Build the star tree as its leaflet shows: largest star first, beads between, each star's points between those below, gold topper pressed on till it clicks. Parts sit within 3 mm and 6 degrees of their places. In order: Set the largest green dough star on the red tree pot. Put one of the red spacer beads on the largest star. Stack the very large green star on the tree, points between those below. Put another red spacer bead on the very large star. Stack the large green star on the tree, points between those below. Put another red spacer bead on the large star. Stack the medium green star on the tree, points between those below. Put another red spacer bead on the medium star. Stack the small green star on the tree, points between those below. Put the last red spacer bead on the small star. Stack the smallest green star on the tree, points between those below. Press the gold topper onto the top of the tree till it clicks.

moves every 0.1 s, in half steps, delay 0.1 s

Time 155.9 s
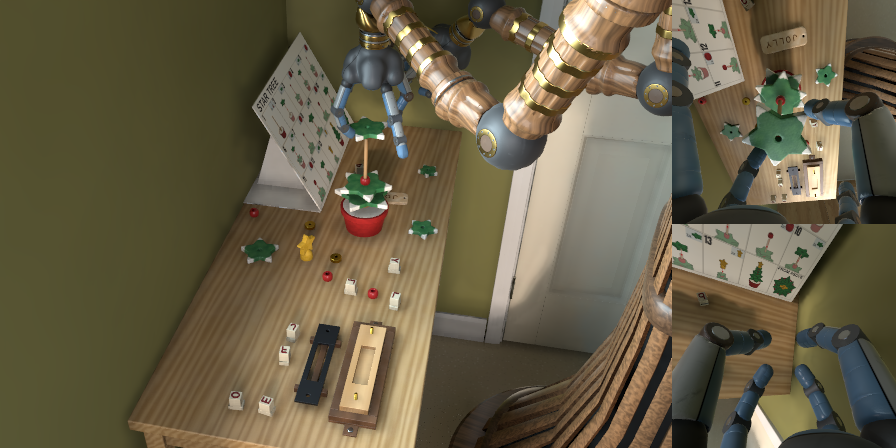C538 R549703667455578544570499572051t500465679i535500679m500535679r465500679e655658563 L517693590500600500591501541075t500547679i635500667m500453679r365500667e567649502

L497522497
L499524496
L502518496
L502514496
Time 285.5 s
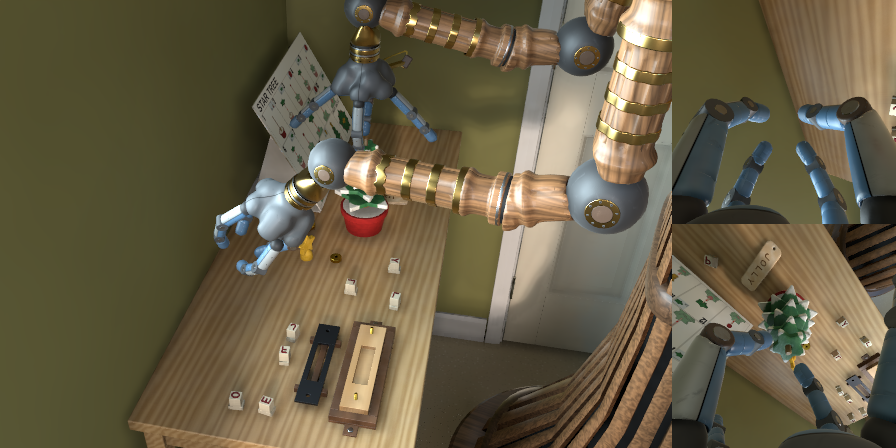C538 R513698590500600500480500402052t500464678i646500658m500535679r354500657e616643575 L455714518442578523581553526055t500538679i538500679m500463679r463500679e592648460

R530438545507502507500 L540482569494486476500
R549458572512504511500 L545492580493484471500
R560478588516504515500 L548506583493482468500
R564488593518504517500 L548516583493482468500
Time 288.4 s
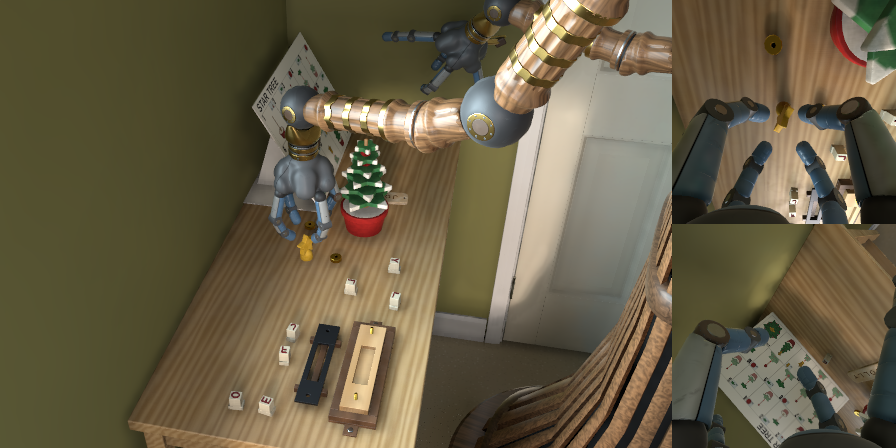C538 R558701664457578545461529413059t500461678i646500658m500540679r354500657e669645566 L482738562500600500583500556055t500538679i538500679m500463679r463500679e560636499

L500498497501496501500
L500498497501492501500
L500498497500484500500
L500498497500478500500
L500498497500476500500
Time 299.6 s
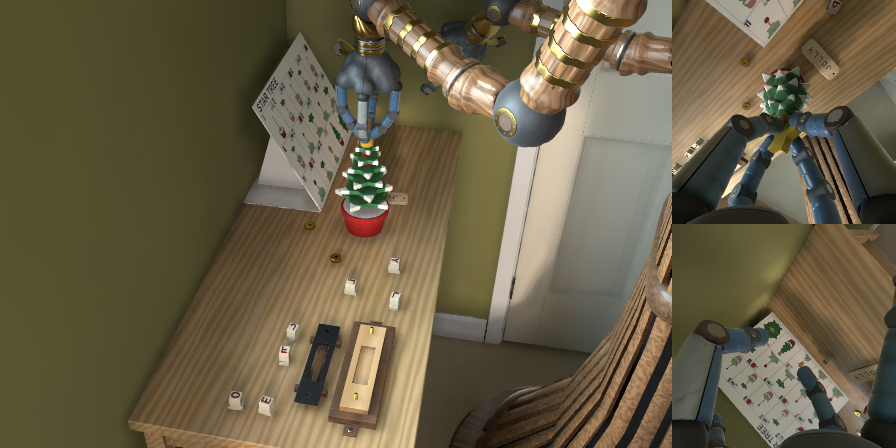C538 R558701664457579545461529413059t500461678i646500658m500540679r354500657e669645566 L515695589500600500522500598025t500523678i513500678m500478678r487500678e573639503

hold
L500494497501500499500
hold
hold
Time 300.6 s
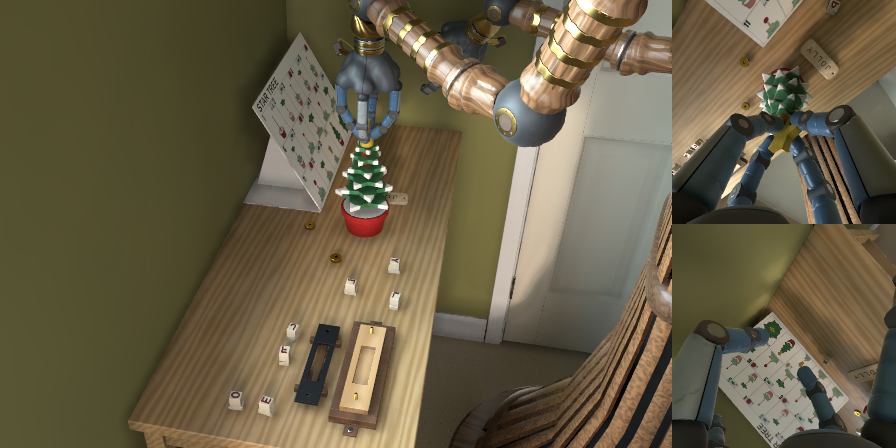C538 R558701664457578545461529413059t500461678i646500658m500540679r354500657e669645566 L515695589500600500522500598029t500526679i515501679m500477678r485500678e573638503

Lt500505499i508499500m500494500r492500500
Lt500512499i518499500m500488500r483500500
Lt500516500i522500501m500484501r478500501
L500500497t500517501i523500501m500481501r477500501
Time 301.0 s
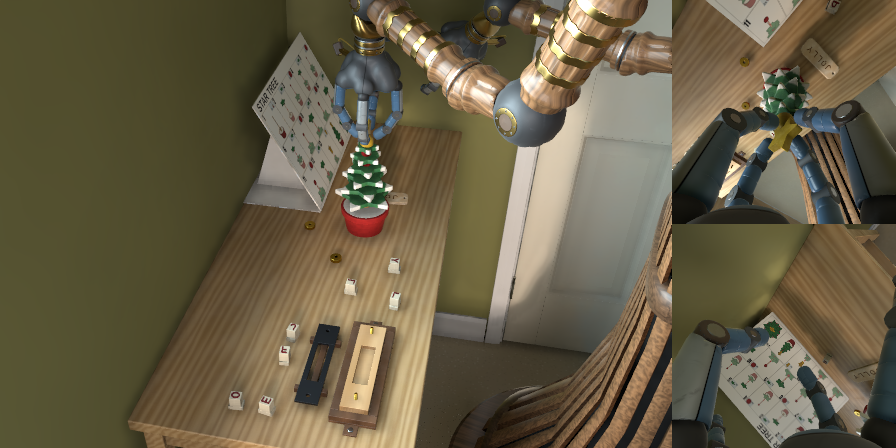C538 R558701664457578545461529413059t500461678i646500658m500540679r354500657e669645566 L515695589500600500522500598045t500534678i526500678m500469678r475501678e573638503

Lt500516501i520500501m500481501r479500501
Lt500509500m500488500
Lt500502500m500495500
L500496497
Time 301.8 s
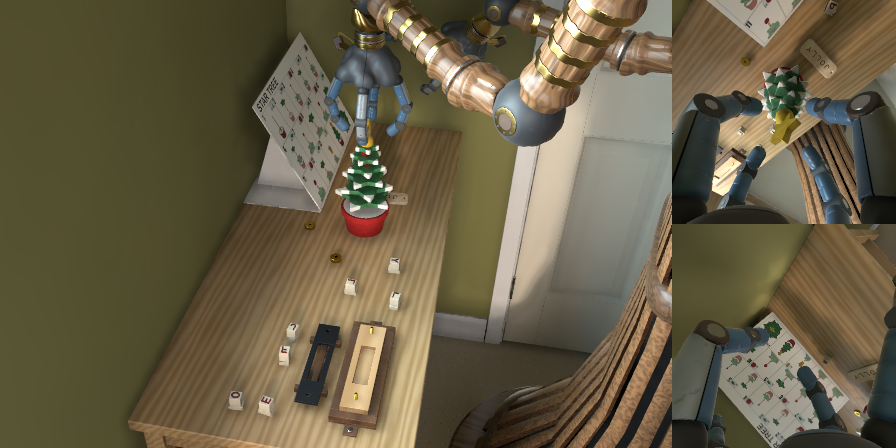C538 R558701664457578545461529413059t500461678i646500658m500540679r354500657e669645566 L515688589500600500522500598080t500550679i549500679m500450679r450501679e573638503

L470428476504500507500
L443444457508500515500
L426466445512500519500
L420482441513500523500
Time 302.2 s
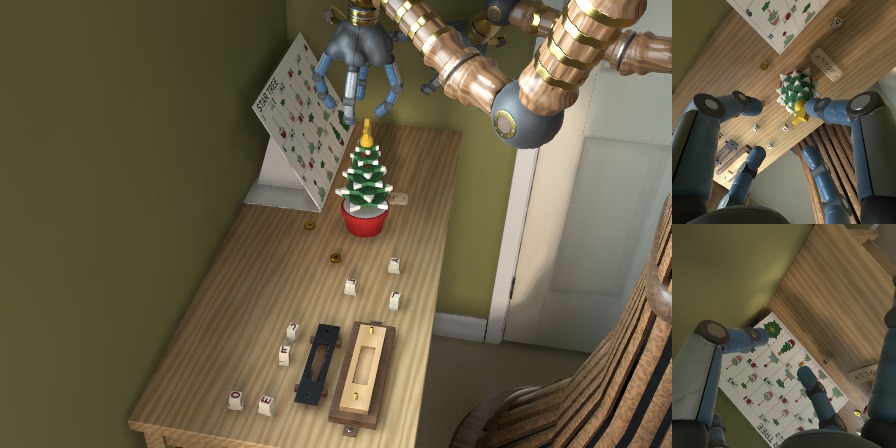C538 R558701664457578545461529413059t500461678i646500658m500540679r354500657e669645566 L506677584492600505522497597080t500550679i549500679m500450679r450501679e572639501

L417492438514500525500
L417498438514500525500
L417504440514500525500
L417508440514500525500
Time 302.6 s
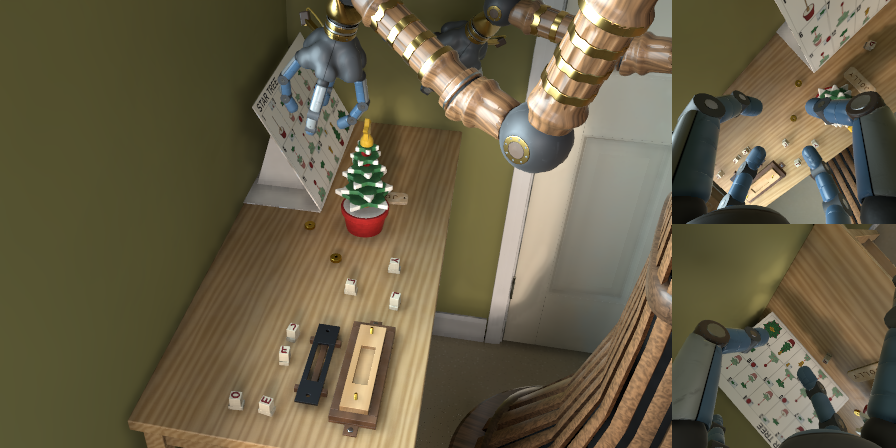C538 R558701664457578545461529413059t500461678i646500658m500540679r354500657e669645566 L485675569473595517524490597080t500550679i549500679m500450679r450501679e574643488

L418512439514500525500
L418516439516498526500
L420522441516500526500
L422528443514500525500
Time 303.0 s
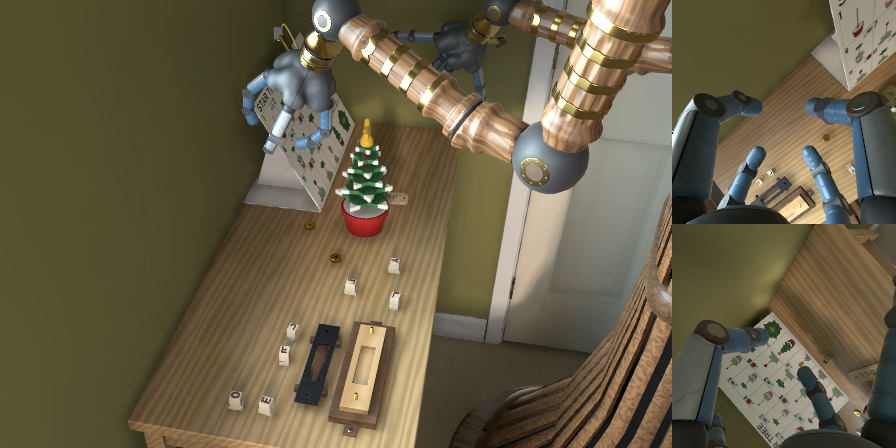C538 R558701664457578545461529413059t500461678i646500658m500540679r354500657e669645566 L469678559459587525525484595080t500550679i549500679m500450679r450501679e577645481

L428538447514500525500
L441546456514500522500
L465542470509500513500
L487532485504500507500
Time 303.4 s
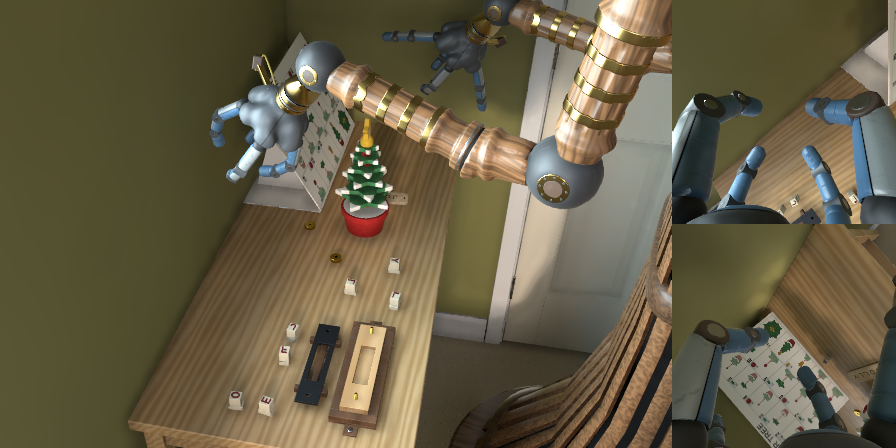C538 R558701664457578545461529413059t500461678i646500658m500540679r354500657e669645566 L453687548446577533529480594080t500550679i549500679m500450679r450501679e581647473

L496516496
hold
hold
hold
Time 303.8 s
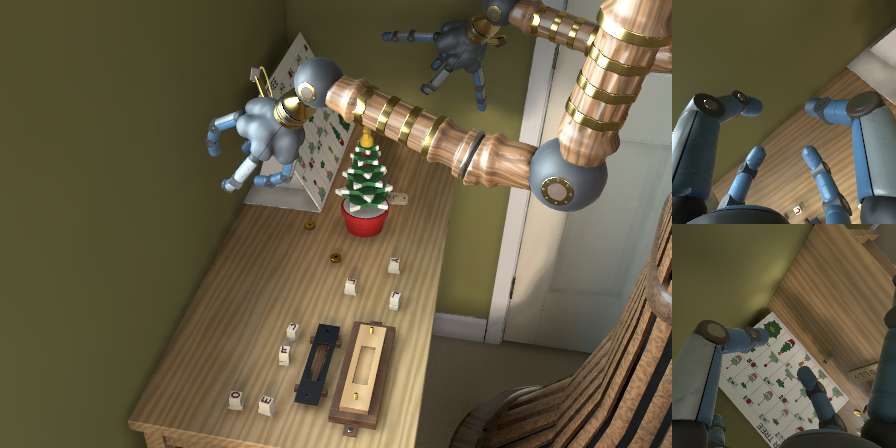C538 R558701664457578545461529413059t500461678i646500658m500540679r354500657e669645566 L452689548445576534529479594080t500550679i549500679m500450679r450501679e581647472

hold
hold
L503500500
hold
L501498499
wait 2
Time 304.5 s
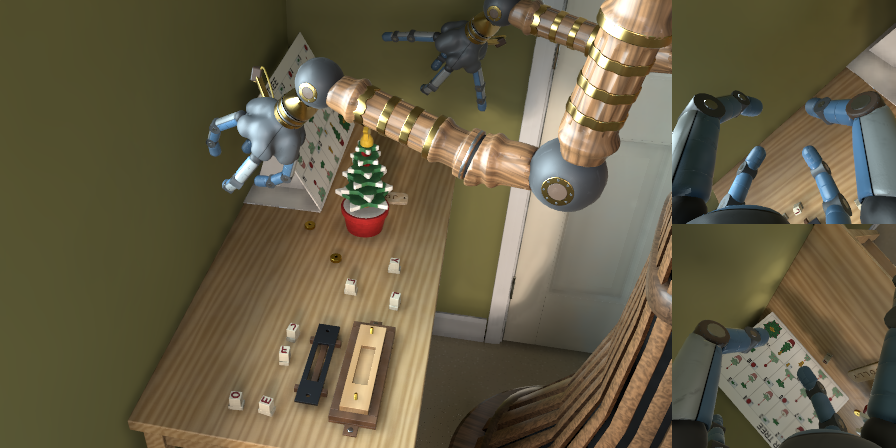C538 R558701664457578545461529413059t500461678i646500658m500540679r354500657e669645566 L452689548445576534529480594080t500550679i549500679m500450679r450501679e581647472

hold
hold
hold
hold
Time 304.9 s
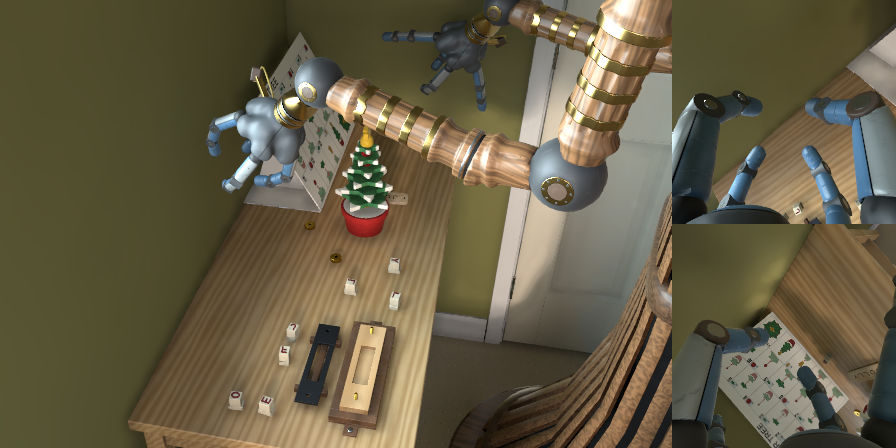C538 R558701664457578545461529413059t500461678i646500658m500540679r354500657e669645566 L452689548445576534529479594080t500550679i549500679m500450679r450501679e581647472

hold
hold
hold
hold
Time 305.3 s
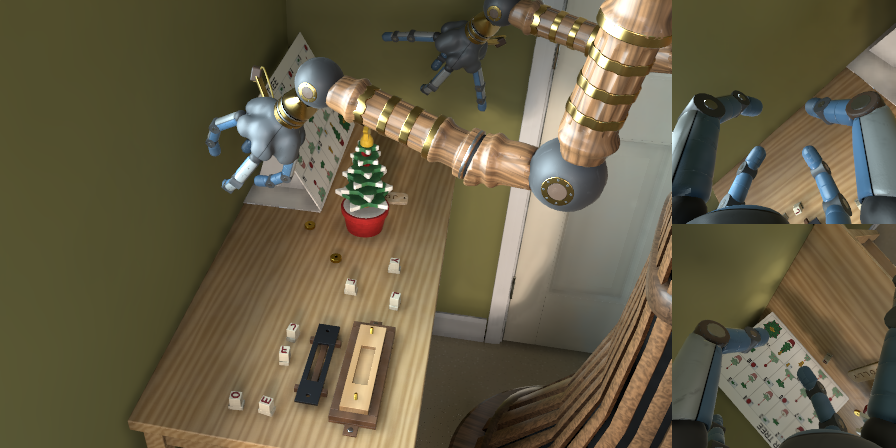C538 R558701664457578545461529413059t500461678i646500658m500540679r354500657e669645566 L452689548445576534529479594080t500550679i549500679m500450679r450501679e581647472

done
